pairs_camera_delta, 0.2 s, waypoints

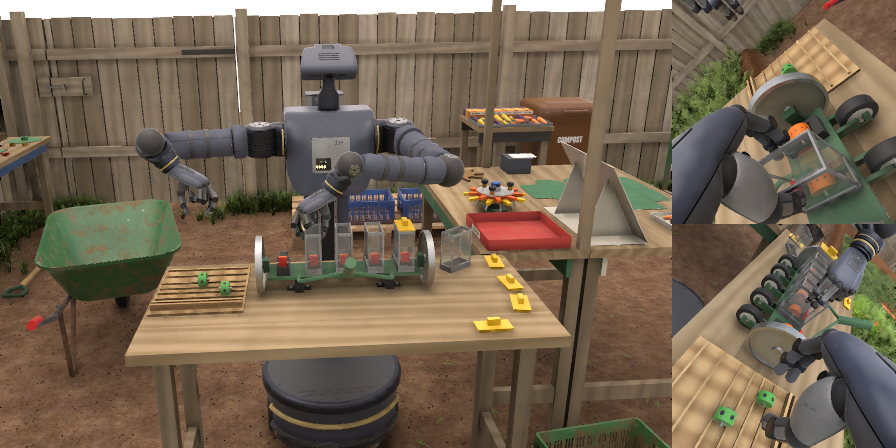R -381 -39 1725, 1 95 32, 100 -3 6, 42, tips 15 18 124, 24 75 125, 6 75 125, -10 40 66, -21 39 60. L -67 27 1734, 0 95 31, 100 -3 7, 38, tips 14 -18 124, 24 -70 125, 7 -71 124, -10 -43 56, -22 -42 51. Base. Camera 750, -1 -94 -33

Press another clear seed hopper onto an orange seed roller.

R: position x=-1 y=+2 z=-3 rotation rx=+0.1 ry=+0.7 rz=+0.3 grip=-1 thumb thumb_x=+0 thumb_y=-1 thumb_z=+0 index index_x=+0 index_y=+0 index_z=+0 middle middle_x=+0 middle_y=+0 middle_z=+0 ring ring_x=+0 ring_y=+0 ring_z=+0 little little_x=+0 little_y=+0 little_z=-1 | L: position x=+1 y=+3 z=+1 rotation rx=+1.2 ry=+1.0 rz=-0.6 grip=-15 thumb thumb_x=+4 thumb_y=-38 thumb_z=-12 index index_x=-2 index_y=+17 index_z=-4 middle middle_x=-2 middle_y=+17 middle_z=-6 ring ring_x=+1 ring_y=+1 ring_z=+0 little little_x=+0 little_y=+0 little_z=+0 | base forward=+0 left=+0 turn_left=+0.0
